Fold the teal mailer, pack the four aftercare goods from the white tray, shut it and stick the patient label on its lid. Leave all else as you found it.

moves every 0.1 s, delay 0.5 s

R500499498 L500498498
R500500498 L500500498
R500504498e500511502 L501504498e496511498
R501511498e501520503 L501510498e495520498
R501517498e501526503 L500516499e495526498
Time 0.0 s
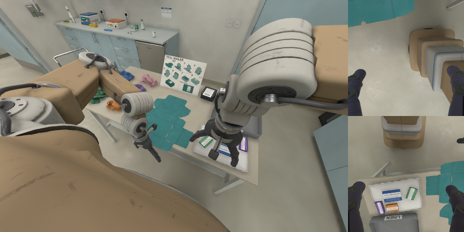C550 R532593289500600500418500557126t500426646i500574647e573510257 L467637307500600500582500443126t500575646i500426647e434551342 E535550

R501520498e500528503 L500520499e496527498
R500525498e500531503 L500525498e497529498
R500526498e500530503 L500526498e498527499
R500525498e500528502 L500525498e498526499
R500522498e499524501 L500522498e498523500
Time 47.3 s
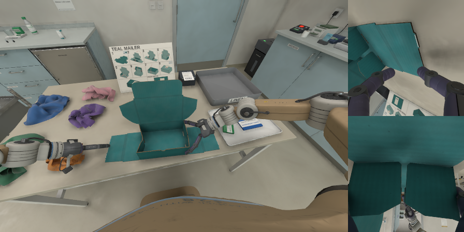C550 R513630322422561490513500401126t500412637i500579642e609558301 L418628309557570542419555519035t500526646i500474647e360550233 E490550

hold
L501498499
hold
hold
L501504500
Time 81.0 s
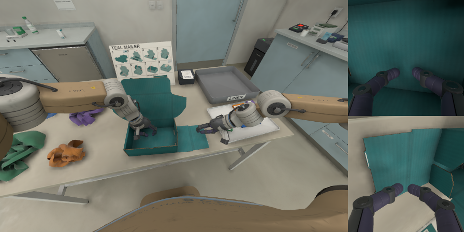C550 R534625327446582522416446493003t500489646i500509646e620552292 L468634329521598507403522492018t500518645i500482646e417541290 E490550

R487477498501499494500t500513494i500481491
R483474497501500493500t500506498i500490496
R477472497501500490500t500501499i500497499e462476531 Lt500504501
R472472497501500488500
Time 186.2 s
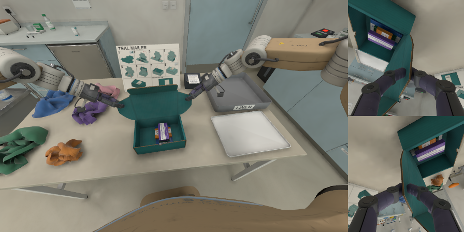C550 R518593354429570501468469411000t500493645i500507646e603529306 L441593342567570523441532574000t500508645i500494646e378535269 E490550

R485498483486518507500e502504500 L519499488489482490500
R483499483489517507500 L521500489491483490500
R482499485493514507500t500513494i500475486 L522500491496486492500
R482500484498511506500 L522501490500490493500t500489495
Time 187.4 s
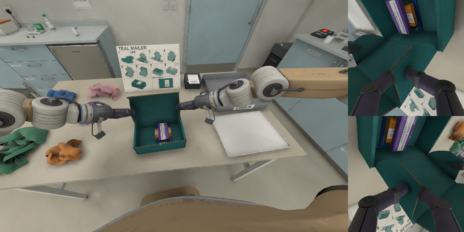C550 R509596336427560533432441456000t500495644i500511648e614540300 L455595327560559554422560521000t500506643i500490648e368548255 E490550

R501529486511497502500 L503530486511502501500
R501525490508498502500t500507497i500478488 L502526490508502500500t500493498i500521489
R501514493t500503499i500492497 L502515493t500498499i500507497
R500503496t500499500i500501500 L501504496t500501500i500499500
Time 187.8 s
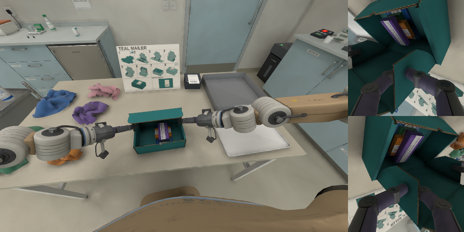C550 R510605326425551542434451443000t500495644i500511648e618554294 L456605317559552562420549535000t500506643i500491648e366559246 E490550

R499497498t500497500i500503500 L501498498500501500500t500503500i500497500
R499495499499499500500t500499500i500500499 L501496499t500501500i500500499
R500495499t500498500i500501499 L501495500t500502500i500499499
R500495500t500494500i500507499 L501495500t500507501i500493500
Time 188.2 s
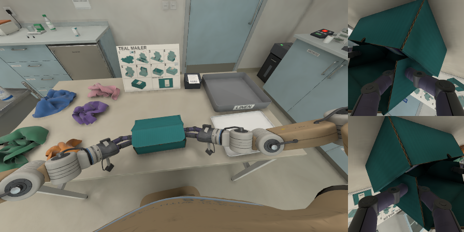C550 R511616321424544547436459435000t500495644i500510648e618565290 L457616313559544568420542542000t500506644i500491648e367568240 E490550

R500495500t500489501i500508499 L501495500499500500500t500511502i500492499
R500494499499500500500t500488502i500505499 L500494498t500512502i500494499
R502492493t500490502i500501500 L500491493t500510501i500498499
R505488487t500496501i500501500 L499488487t500505501i500499500
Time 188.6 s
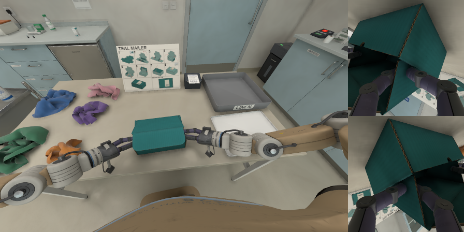C550 R511615321423544547437458435003t500492644i500513648e618564290 L457616313559544568420541543003t500508644i500488648e367567240 E490550

R512486484t500501500 L494485482t500499501
R518485486t500499500i500503500 L488485481t500499500i500497500
R527487492t500499500 L477487484t500499500
R533490498t500497500i500503500 L469489488t500502500i500496500
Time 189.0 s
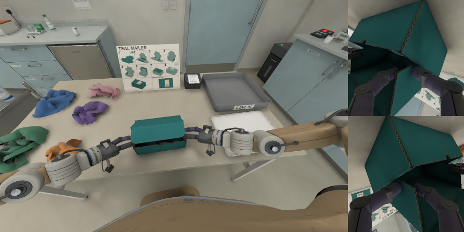C550 R511614321423544546437458435021t500481645i500519647e619562290 L457614312559545567420542543022t500520645i500482647e366566240 E490550

R533492501 L469491491
R526494501t500499500 L475494493
R515496501 L485496496
L495498498
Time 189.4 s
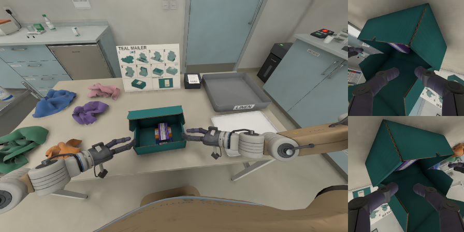C550 R517608315423545546437457435025t500478646i500521647e627558283 L453608305559545567420542543025t500522646i500480647e362560232 E490550

R501499500
hold
R500498501t500501500i500499499 L501497500500501500500t500502500i500498500
R499497512496499500500 L502489505499507501500
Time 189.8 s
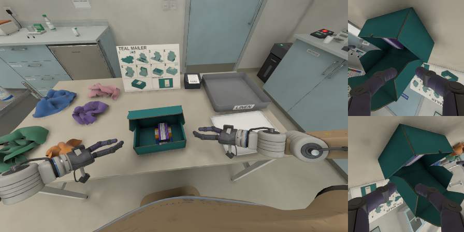C550 R529606316423545546437458435030t500476646i500523647e634551274 L441605302559545567420542543030t500523646i500477647e359551223 E490550

R498496526490497500500i500498500 L503479512498514502500t500505500i500495500
R497494544483495499500t500503499i500494499e486483529 L504467521496522505500t500506500i500494500e501485530
R497493558478495499500t500503500i500498500e476482541 L505457528494529507500
R493492565474495498500t500505499i500494498e464483550 L506451532493533508500t500507500i500492500
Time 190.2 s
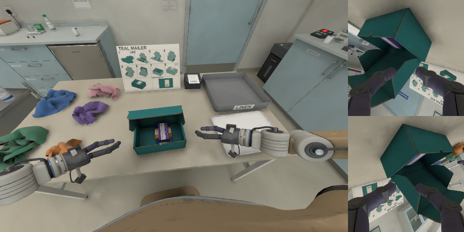C550 R530605316423545546437457435030t500476646i500523647e634551273 L441605302559545567420542543030t500524646i500477647e359551222 E490550

R486493561474494498500t500501501i500500501e451486555 L512450532493534507500t500505500i500495500
R468495548476493498500t500502499i500496499e437491557 L528455530493533507500t500507500i500493500
R452502531480493498500t500499501i500502501 L545468527494529506500
R441507516484493498500 L558484521496523505500
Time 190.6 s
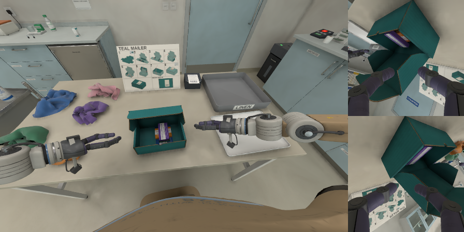C550 R528604330421551534440447440024t500479646i500519646e628545285 L443595309571550550430540559041t500529646i500472647e360546234 E490550

R438509508487493498500 L564495517497518504500
R444512501489495498500 L565502514498514504500
R453515496490497499500t500501500 L564503513498512503500
R474518491492501499500 L552502511499510502500
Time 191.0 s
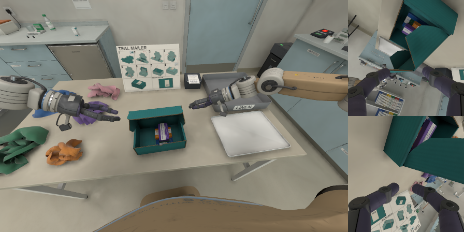C550 R522603350420560509443431455019t500481646i500517646e612542301 L448579319580559513456542580053t500536646i500466647e369537257 E490550

R492519488495504499500 L538501508500507502500
R501513490 L522500503
R502505494499502500500 L508499500501501500500
hold
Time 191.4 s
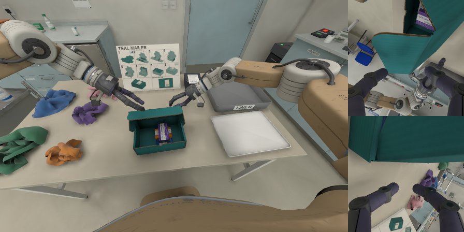C551 R498607354422561488445424466021t500480646i500518646e582544313 L473576326576564487477545587059t500538646i500463647e397528282 E490550

R499498499500500500500
R499498499
hold
hold
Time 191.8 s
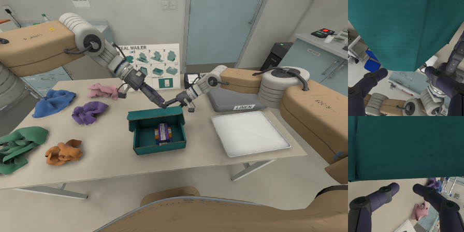C551 R491615351422561484444421474020t500481646i500519646e574550314 L490577330572566477486545588059t500538646i500463647e419524289 E490550

hold
L499500496
hold
L499499496
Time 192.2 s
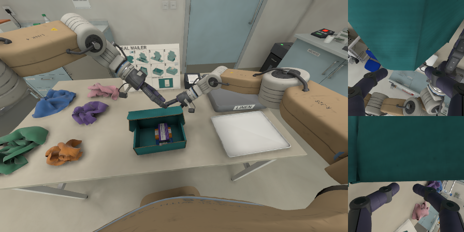C551 R491615351422561484444421474020t500481646i500519646e575550314 L490577330572566478487545588059t500538646i500463647e420524289 E490550

hold
hold
hold
R501504494499502500500 L500502495505500502500
R502509491498503500500 L501505491512501505500
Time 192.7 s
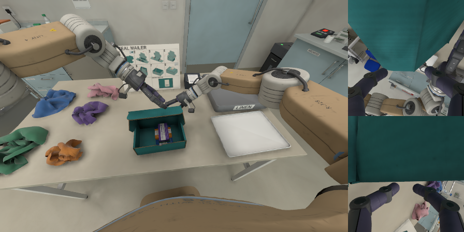C551 R491615351422561484444421474020t500481646i500519646e575550314 L490578330572566478486545588059t500538646i500463647e419525289 E490550

R501508493498503500500 L501510483519502507500
L503513476525502508500e463505490
L503516471528501508500e465504488
R500498498 L504519469529501507500e473508490
L504523471529501505500i500499500e481514493
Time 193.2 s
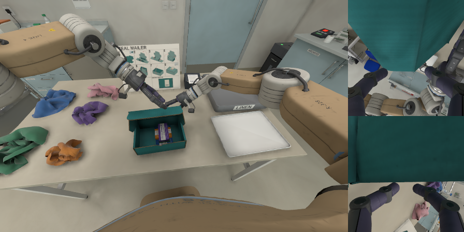C551 R491616350422560485444421476020t500481646i500519646e576551313 L490578329571568481486541590059t500538646i500463647e415525288 E490550

L503526475528501504500t500498500i500499500e487517496
L502528482529501502500t500498500i500501500
L501528490529502501500t500492499i500508499
L499526497520502501500t500484499i500516498
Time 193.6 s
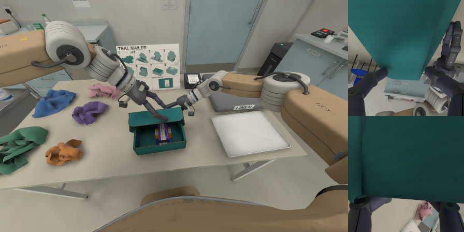C551 R491618349421560485443421478020t500481646i500519646e577552313 L491584321562578506485504599060t500540646i500463647e401527284 E490550

L498519505508501500500t500477497i500527494
L498514512491500500500t500479497i500530493
L498513517478499500500t500483497i500524494
L498514517474499501500t500488499i500516497
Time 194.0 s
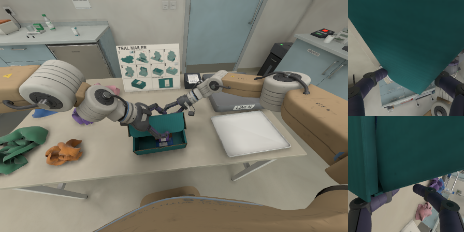C550 R491617349421560486443421478020t500481646i500519646e577552313 L492592315560572535485467593067t500546646i500462647e396532283 E490550

L498514512479499500500t500493500i500506500
L498517504486499500500t500497501i500502501
L499521498491499500500t500501502i500503500
L501520490t500502501i500504499
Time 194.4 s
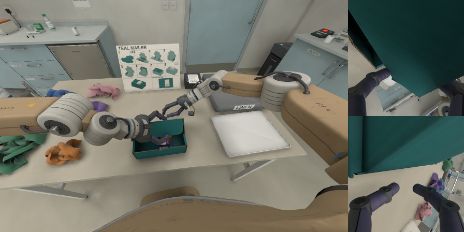C550 R491617349421560486443421478020t500481646i500519646e577552314 L491601318560569540487459590040t500532645i500475645e396541283 E490550

L502517485496499500500i500505499
Rt500500499 L503514482492500500500t500499500i500504499
L503512482486500499500t500498499i500500499
L502509486483500498500t500498499i500499499
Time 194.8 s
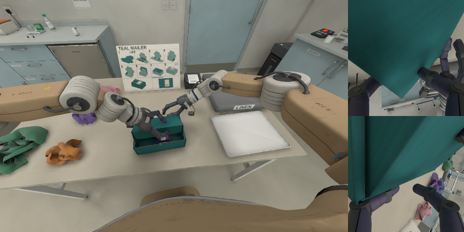C550 R491617350421560486443421478021t500481646i500519646e577552314 L491607321560577522486484598038t500527645i500472647e399543284 E490550

L501507491485500497500t500507499i500489499
R500498498 L500504496490500498500t500511500
Rt500500501 Lt500511501i500493500
Lt500509501i500498500
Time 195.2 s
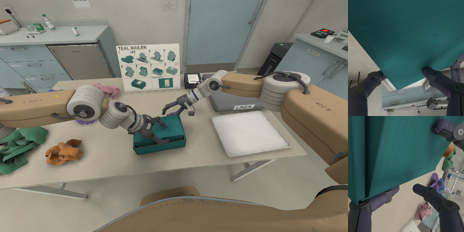C550 R491617349421560485443421478021t500481646i500519646e577552313 L492613315561578516485491599049t500535646i500468648e400546284 E490550

Lt500508501
L500500499
hold
R501497499t500497500i500502500 L499499499t500508500i500498500
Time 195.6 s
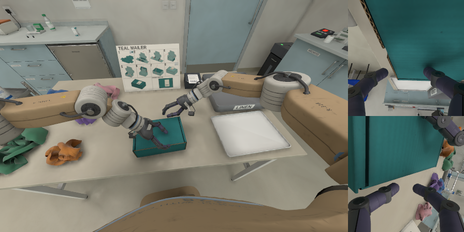C550 R491617349421560486443421478021t500481645i500519646e577552313 L492616312563578503485508599060t500538645i500461647e401548284 E490550

R504489503 L495491499t500508500e496491499
R509480507502499499500t500497500i500503500 L489481499500500500500t500499500i500503500
R517476509507498495500 L476472501504501500500i500504500
R524476508513496491500i500502500 L463470503508501500500t500487500i500510500
R531478507521494486500 L451469506511500500500t500488500i500511500
R535481506526492482500e519458497 L446469507512500499500t500488500i500512500
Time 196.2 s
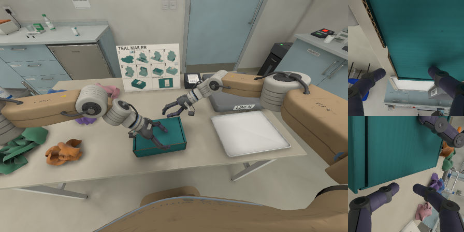C550 R491617349421560485443421478022t500481646i500519647e577552313 L492616312563578503485509598069t500545646i500459647e401548284 E490550

R539482505529491481500 L443468509512501499500t500488500i500512500
R539483505529491480500 L445469509512501500500t500488500i500512500
R540483506529491480500 L455474507510500500500t500488500i500511500
R539484507529491480500t500499500 L469482504507500500500i500506500
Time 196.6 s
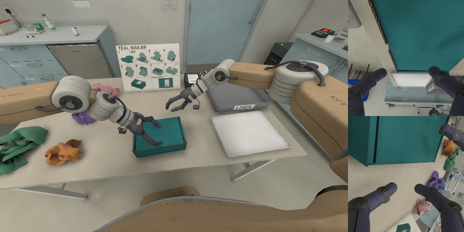C551 R500608354427568491438430466028t500478646i500522647e584540313 L480605314563577508485501599059t500540646i500464647e387539277 E490550

R540487510530491480500 L483490502504500500500t500495500i500504500e492495489
R540491513529491480500 L495496501i500504499e499497498
R542495518529491480500 Lt500494498i500511496e501498502
R543501524529492480500 Lt500498500i500501500
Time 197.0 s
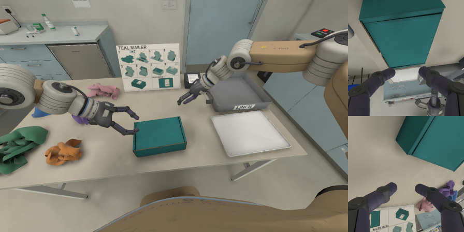C550 R514602357446583512430464438028t500478646i500522647e592527311 L459593318564574520486486598033t500527646i500477647e375535265 E490550

R544505530530492481500e522522494 L501498499i500497501
R545510535530491481500e528536492
R546514538530491481500e529545490
R547517542530492481500e525548489
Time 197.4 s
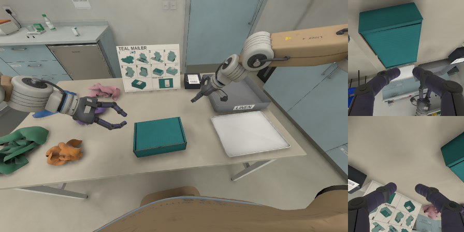C550 R533597363469583546438519424029t500477646i500522647e601518305 L451589320564573525485479597016t500518646i500485646e370534259 E490550

R549518543530492482500e516553489
R549516542529492482500e507555492
R540512533525494485500e497544496
R528508523519495489500e491534500
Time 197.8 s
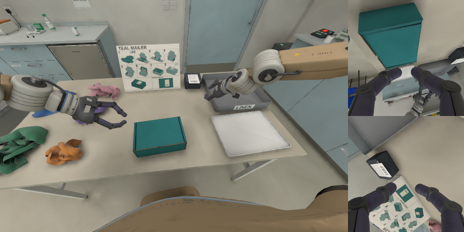C550 R552600377481564574459564435029t500477646i500522647e611529301 L451589320564573525485479597015t500516646i500485646e370533259 E490550

R513503512511497495500
hold
R499498499502500500500
R499498499501500500500
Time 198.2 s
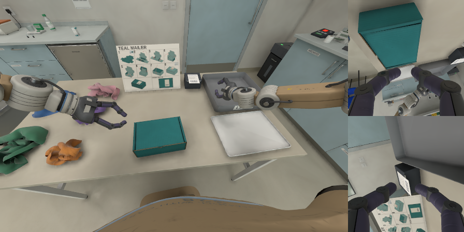C550 R571607395485536592487592462029t500477646i500522647e615549298 L451589320564573525485479597015t500516646i500484647e370533259 E490550

R500498499
hold
hold
hold
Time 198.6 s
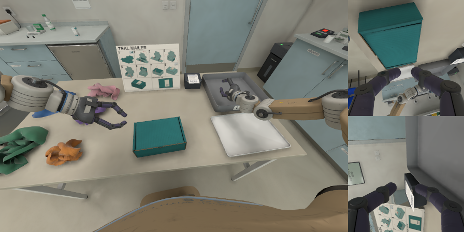C550 R576608400484525596494596474029t500477646i500522647e614554298 L451589320564573525485479597015t500516646i500484647e370533259 E490550

R499498499 L500498499
R499497499 L500498500
hold
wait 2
B500500505
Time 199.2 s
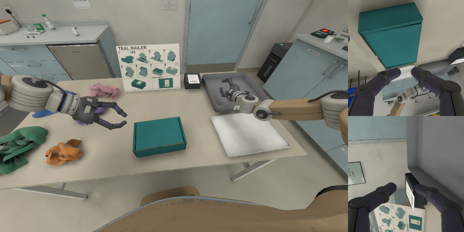C550 R576608400484524596494597475029t500477646i500522647e613554298 L451589320564573525485479597015t500516646i500484647e370533259 E490550

B501500519
B502500537
R498498499 B503500551
B504500556
B503500553
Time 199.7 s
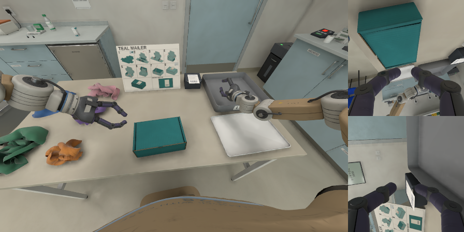C550 R576608400484524596494597475029t500477646i500522647e614554298 L451589320564573525485479597015t500516646i500484647e370533259 E490550

B502500539
B501500520
hold
hold
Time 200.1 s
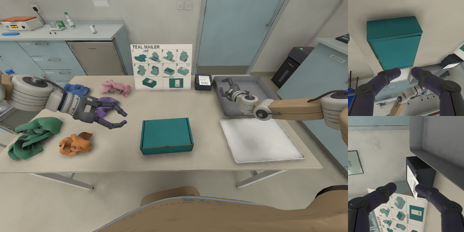C550 R576608400484524596494597475029t500477646i500522647e613554298 L451589320564573525485479597015t500516646i500484647e370533259 E490550

hold
hold
R500508502
R501518505
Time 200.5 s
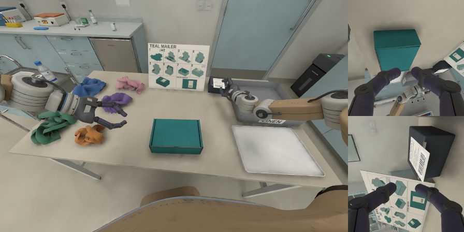C550 R576608400484524596494597475029t500477646i500522647e614554298 L451589320564573525485479597015t500516646i500484647e370533259 E490550

R502525508500499499500
R502526510t500502500i500499500
R503520514t500505498i500494498
R503510517t500503500i500497500
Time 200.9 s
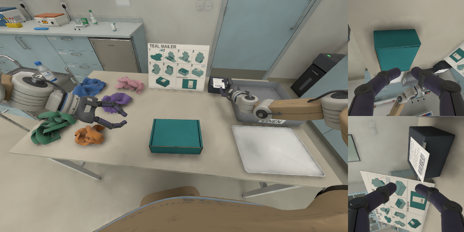C550 R576608400484524596494597475029t500477646i500522647e613554298 L451589320564573525485479597015t500516646i500484647e370533259 E490550

R504503517t500503499i500496499
R503499516t500499501i500502501
R502499509t500503499i500496499
Rt500499500i500501500
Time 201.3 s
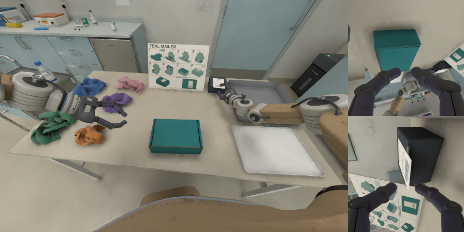C550 R577619405483524596495597475028t500478646i500522647e607561300 L451589320564573525485479597015t500516646i500484647e370533259 E490550

Rt500500501i500500501
Rt500503501i500497501
hold
Rt500506500i500495500
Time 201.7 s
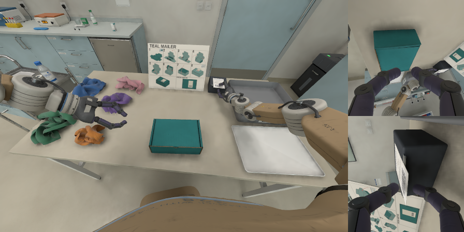C550 R579621412483524596495597475021t500481646i500519646e598568302 L451589320564573525485479597015t500516646i500484647e370533259 E490550

Rt500506500i500495500
Rt500506500i500495500
Rt500506500i500495500
Rt500506500i500495500
Rt500501500i500495500
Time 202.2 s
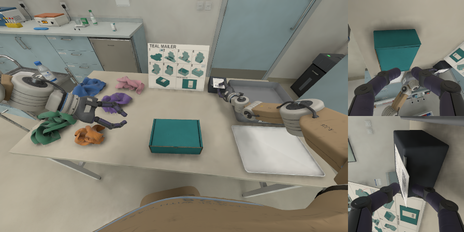C550 R579621412483524596495597475016t500483646i500516647e598568302 L451589320564573525485479597015t500516646i500484647e370533259 E490550

Rt500502499i500497500
Rt500505498i500495498
Rt500509496i500491495
hold
